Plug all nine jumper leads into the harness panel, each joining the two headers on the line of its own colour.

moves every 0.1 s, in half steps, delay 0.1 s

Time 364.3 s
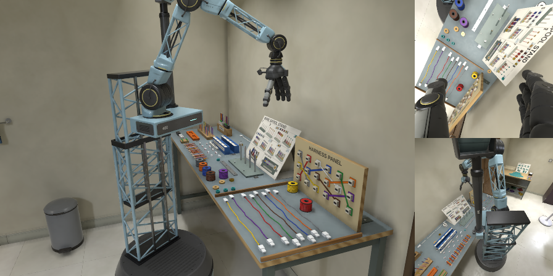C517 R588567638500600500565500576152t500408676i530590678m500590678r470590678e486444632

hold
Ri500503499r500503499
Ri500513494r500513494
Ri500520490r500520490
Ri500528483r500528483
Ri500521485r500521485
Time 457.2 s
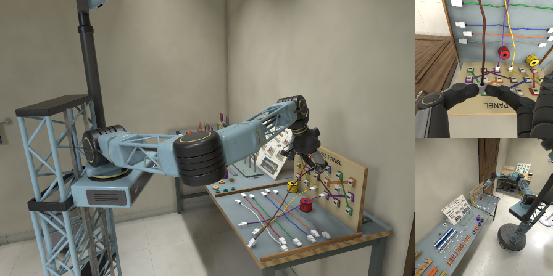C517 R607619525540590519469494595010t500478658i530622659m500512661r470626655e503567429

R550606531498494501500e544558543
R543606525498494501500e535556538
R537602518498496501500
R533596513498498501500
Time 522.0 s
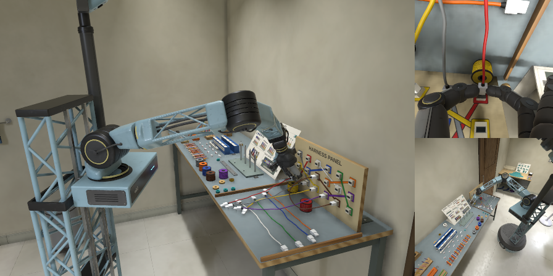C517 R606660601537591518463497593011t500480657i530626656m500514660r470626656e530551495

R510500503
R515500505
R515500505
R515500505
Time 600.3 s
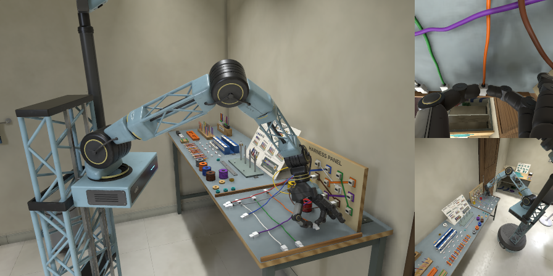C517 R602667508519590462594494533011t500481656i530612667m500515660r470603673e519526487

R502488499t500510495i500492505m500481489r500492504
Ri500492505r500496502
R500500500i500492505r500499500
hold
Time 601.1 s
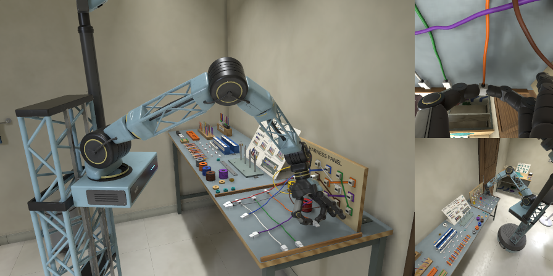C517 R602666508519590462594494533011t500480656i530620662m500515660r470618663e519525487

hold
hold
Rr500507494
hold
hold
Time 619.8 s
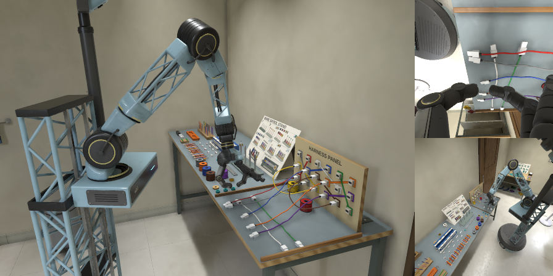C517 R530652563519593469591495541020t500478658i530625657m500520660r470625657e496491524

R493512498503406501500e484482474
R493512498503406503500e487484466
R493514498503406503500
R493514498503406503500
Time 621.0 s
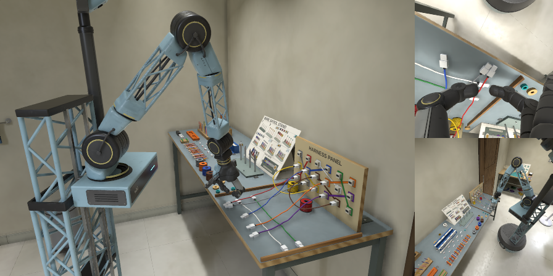C517 R526661564513596525418496557020t500478658i530625657m500520660r470625657e491486516

R496512495496410501500e506510551
R497514497496418501500e508512550
R499510496496430501500e504512556
R497506499496448501500e500508551
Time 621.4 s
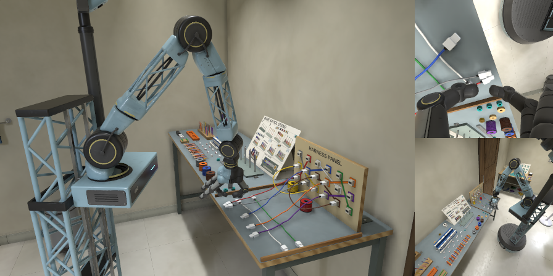C517 R525663563496597526400496500020t500478658i530625657m500520660r470625657e492488526

R498504501497468499500e498506539
R500504500499486498500
hold
hold
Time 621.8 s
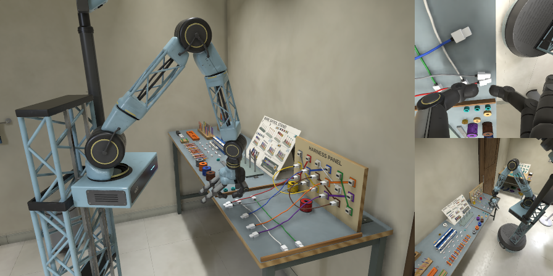C517 R524664563492597524401496485020t500478658i530625657m500520660r470625657e492489531

hold
R501512504500496500500
R502528506500492500500
R505542507500490500500
R505548507500490500500e536538521
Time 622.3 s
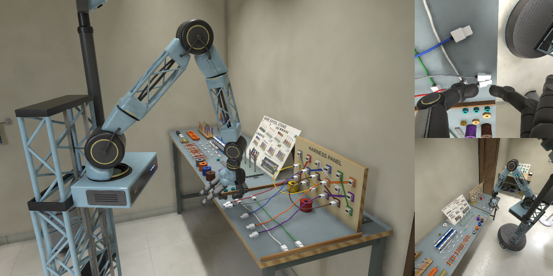C517 R525668564491597523402496481020t500478658i530625657m500520660r470625657e496493531

R502540506
R500530504
R500514500
hold
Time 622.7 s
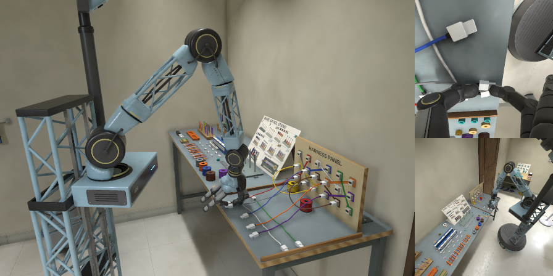C517 R525675565490597523403496478019t500478656i530625657m500520659r470625657e500498534

Rt500499502
Rt500498503m500501502
Rt500499502m500500501
R499508503t500503502m500496501
hold
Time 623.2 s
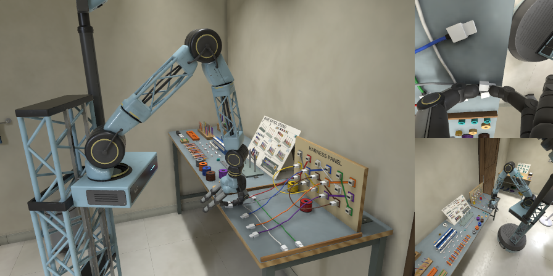C517 R525675565491597523403496478018t500479656i530625657m500520659r470625657e501498534

R498508501
Rt500498502m500500501
Rt500507497i500498502m500485493r500497503
Rt500516491i500494505m500472482r500493506
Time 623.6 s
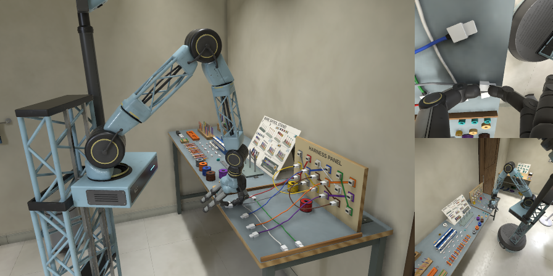C517 R525675565491597523403496478014t500481656i530625657m500518659r470625657e501498534

R501508491501496502500t500523486i500491507m500463472r500493506
R504508477501490502500i500492506r500492506
R509508460500486500500t500523486i500492506m500462472r500492506
R511508449500484500500i500492505r500492506
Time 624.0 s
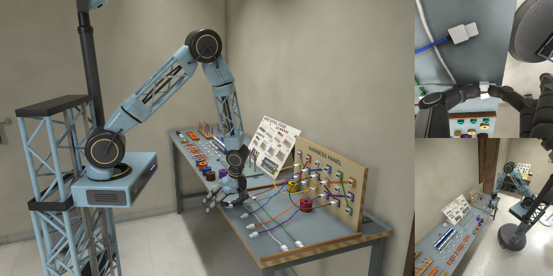C517 R526675562489597523404496473013t500481656i530616664m500518659r470616664e501498532

R510508453500486500500t500523485i500492505r500492505e509508490
R508510465500490500500i500492505r500492505e507508502
R504510482i500492505r500492505e505508502
Ri500492505r500492505e506508500
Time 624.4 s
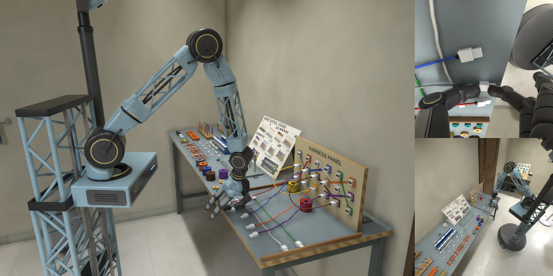C517 R527675556488597522407496465013t500481656i530607670m500517659r470607670e501498531

Ri500492504
R502510493
Rt500518489i500498501m500470480r500499500
R502508493t500506497i500502499m500488495r500501499
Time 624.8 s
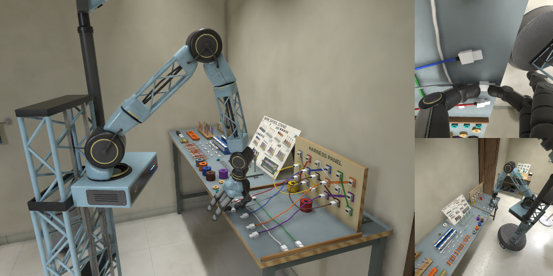C517 R527675555488597521407496464013t500481656i530598675m500517659r470600674e501498532

Rt500499500i500503499m500499500r500502499
R502506493i500503499m500501500
Rt500499500
R500502496t500498500m500502501
R499494498t500496500m500504501
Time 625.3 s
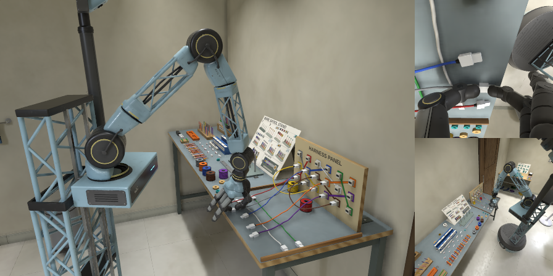C517 R528675554488597521407496464014t500480656i530601674m500517659r470602674e501498531

R500480500t500495501m500506502
R500466500500504500500i500506496r500506496
R500456500501524502500t500498501i500513491m500502500r500514491
R500456500501550502500t500499501i500515490r500515490
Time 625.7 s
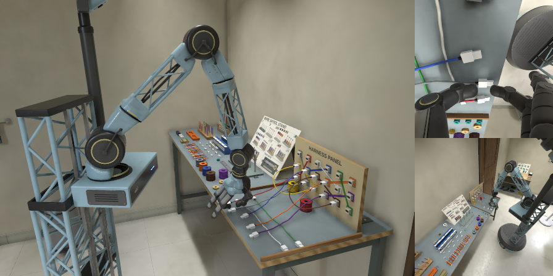C517 R528669554489597522404496471024t500476657i530606670m500523660r470607670e497493532

R501466502503570501500i500515489r500514490e469466473
R501476504504580500500i500511491r500510492e477472462
R503484501504582499500i500508494r500507494e482478458
R503486503504580499500e487482447
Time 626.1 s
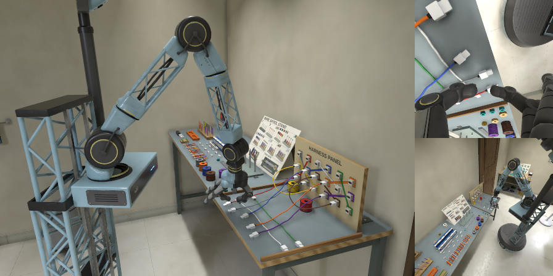C517 R528663555503596527404496526024t500475657i530622659m500522660r470622660e491487526

R501490502502562499500i500502498r500503497e494490445
R501494497502538499500e500496453
R500496500502522499500r500503497
R501496502502516499500i500501499r500504496
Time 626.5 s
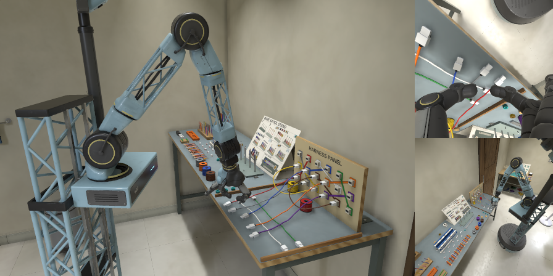C517 R529662555513596526418496557024t500475657i530624657m500522660r470622660e490486516

R500498500500516500500e501500480
R499500498501516502500e493494528
R501498502502518499500
R501496504501518497500r500503497
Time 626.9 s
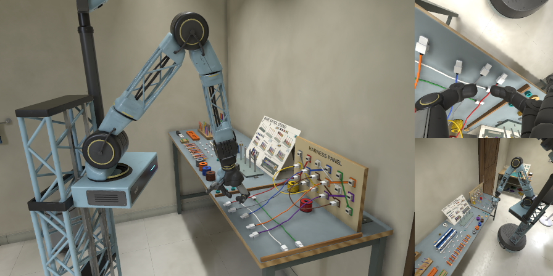C517 R529661555515596525425495566024t500475657i530625657m500522660r470622660e489485520

R502496499499518498500
R502496499500518500500
R503496501500520500500r500505496
R503494501499530498500
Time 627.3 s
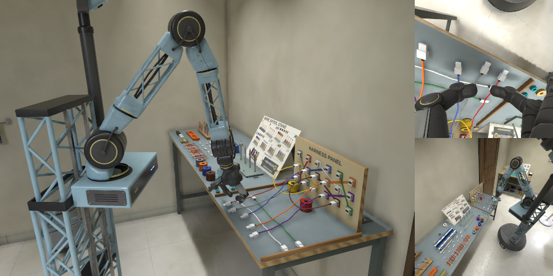C517 R529661555518596523434495575024t500475657i530625657m500522660r470621660e487484526

R501492502499538498500r500503497
R501492502501542497500
R502494499501544497500
R502492499499548498500
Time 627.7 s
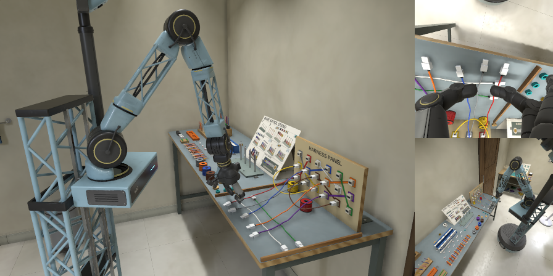C517 R529659555526595517461494592024t500475657i530625657m500522660r470625657e480482541

R503490501499552498500
R503490501499556496500
R502492499499558496500
R501492502499560496500
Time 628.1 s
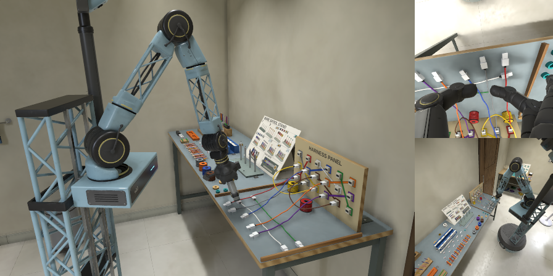C517 R530657555532595505500494600024t500475657i530625657m500522660r470625657e472482555

R503490501499562498500
R503490501497564497500
R503490501497566497500
R501490502497568497500
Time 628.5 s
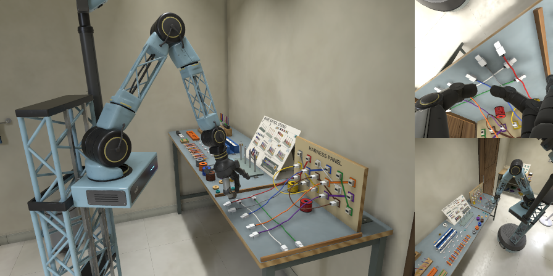C517 R530655555533594492540494592024t500475657i530625657m500522660r470625657e466483565

R502488499497576497500
R502490499495584498500
R503490501495590498500
R504492500495592498500
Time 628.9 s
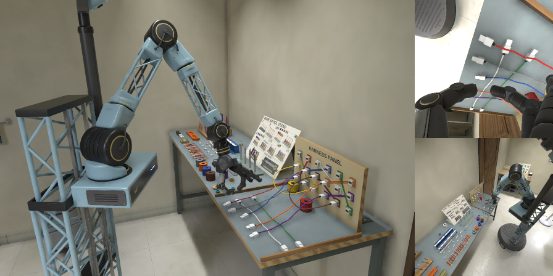C517 R530653554521593471588494547024t500475657i530625657m500522660r470625657e454491586

R504496499496592500500
R504500499494592500500
R504506499494592500500
R501512497496592501500
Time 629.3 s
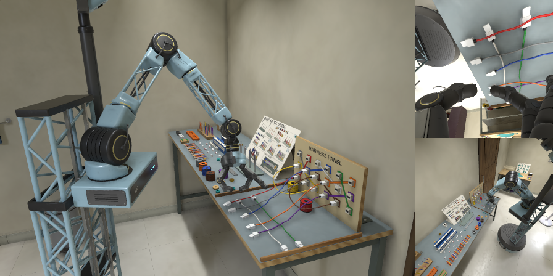C517 R530652554501592461599494489024t500475657i530625657m500522660r470625657e454500596

R501520497496594501500
R503528497497594503500
R501540497497586503500
R500548496499574503500e568560498
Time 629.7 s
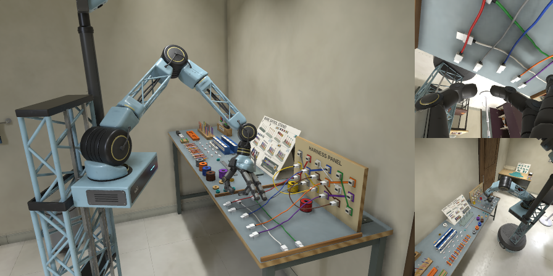C517 R530658555472591469565494424024t500475657i530625657m500522660r470625657e468517602

R500546496501556502500e554550497
R501538497501536502500
R499524498501518502500
hold
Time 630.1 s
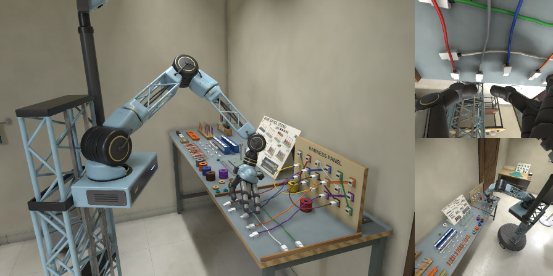C517 R530666554463590478540494409024t500475657i530625657m500522660r470625657e476525602

hold
hold
R496506501499512498500
R492512503499524498500
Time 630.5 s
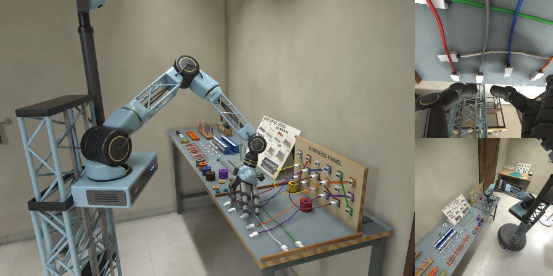C517 R530666555463590479539494408024t500475657i530625657m500522660r470625657e477525601

R489520504502528499500
R488528502502526499500
R488534502500520500500
R492536501500512500500
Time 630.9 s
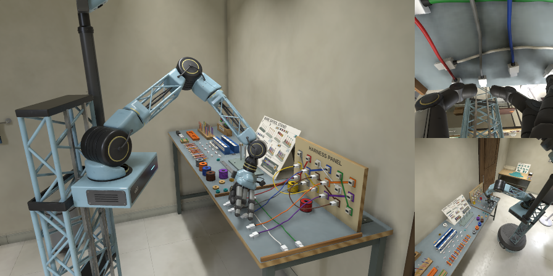C517 R527672556459590487519494402024t500475657i530625657m500522660r470625657e481529600

R494532500
R496524500
R494522500t500499502i500498502
Ri500498502
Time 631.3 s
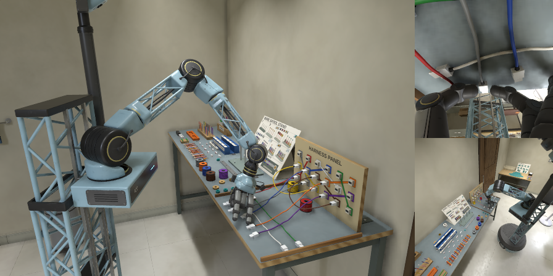C517 R527675556460591489516495401021t500478655i530628653m500522660r470625657e483530599

R491518499t500496504
Ri500495505
Rt500496504
Ri500494506
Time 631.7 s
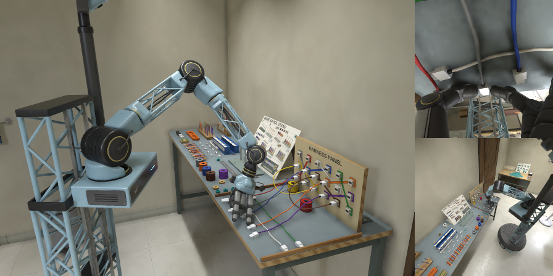C517 R527676556460591488516494401022t500477656i530630651m500522660r470625657e483531600

Rt500495504i500493507
Rt500495505i500491508
Rt500494505i500490509
Rt500500503i500494506m500497501
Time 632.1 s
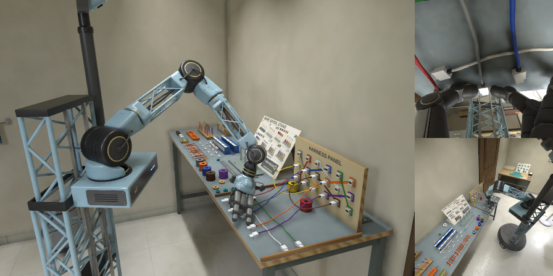C517 R527676556460591487516493402023t500476657i530629653m500522660r470625657e482531601

R494514500t500503501i500495504m500496500
Rt500503501i500496504m500495500
Rt500502502m500495500
Rt500497502m500499500
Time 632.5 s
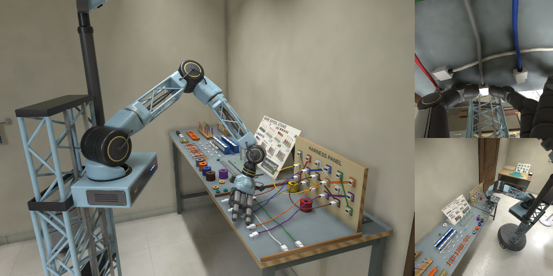C517 R527676556460591487516493402017t500479656i530628654m500519660r470625657e482531601

Rt500505498i500495505m500487492r500497503
Rt500514493i500492508m500473482r500493506
Rt500522488i500490509m500464472r500493506
Ri500490509m500466474r500492506
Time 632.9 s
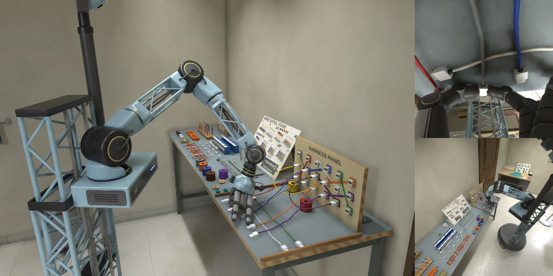C517 R527677556461591486517492402012t500480654i530629653m500515658r470621661e482531601

R497506497t500523488i500491508m500465474r500492506e508506497
R497500497t500523487i500492507m500464472r500492506
R497488497r500492505
R499472498i500493506r500492505
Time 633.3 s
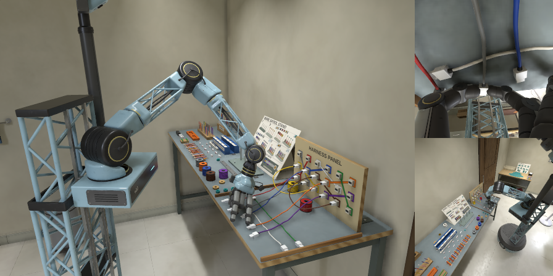C517 R526676556461591486517492402011t500481656i530624657m500516659r470611667e481532602

R501458497t500520488i500492506m500466474r500492505
R500456500t500517490i500492506m500470478r500492505
R498462501t500514493i500492506m500474483r500492505
R499474498t500511495i500492505m500479487r500491504
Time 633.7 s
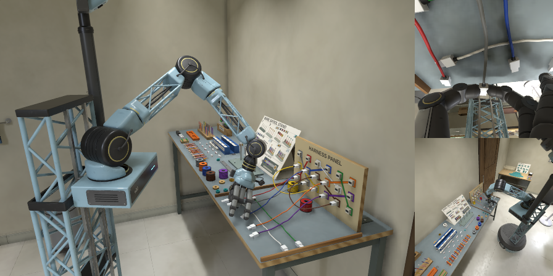C517 R526668556460591488517494402011t500481656i530615665m500515659r470602674e479526600

Rt500509496i500492505m500481489r500496502
Ri500492505
Ri500492505m500482489r500499500
Rt500510495i500492505r500500499
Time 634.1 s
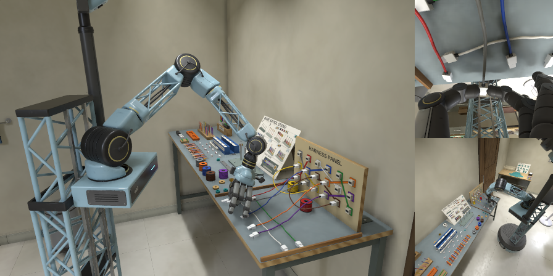C517 R526666556459591488517494402011t500481656i530604671m500515660r470596676e478524599

Ri500516490r500515491
Ri500522484r500524485
Ri500521484r500523485
Rr500518487
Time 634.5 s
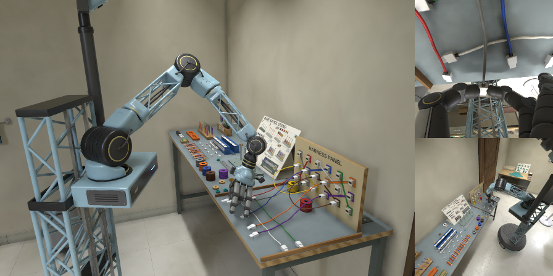C517 R526666556459591488517494402011t500481656i530619662m500515660r470612666e478524599

hold
hold
Rr500502498
hold
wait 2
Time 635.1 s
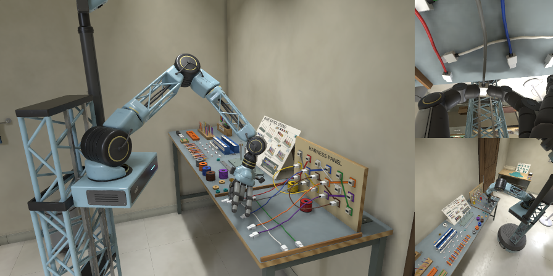C517 R526666556459591488517494402011t500481656i530626656m500515660r470626656e478524599

R508484504500494500500e491496505
R520466508500484500500e484488504
R535444513500470500500e477476502
R546428515500456500500e470470500
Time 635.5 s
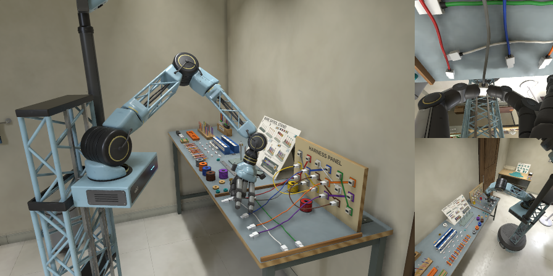C517 R530659557461591483528494404011t500481656i530626656m500515660r470626655e476521600

R553420521500442500500e464464501
R555422527500430500500e462466501
R557426528500424500500e461466499
R555432529500422500500e461466498
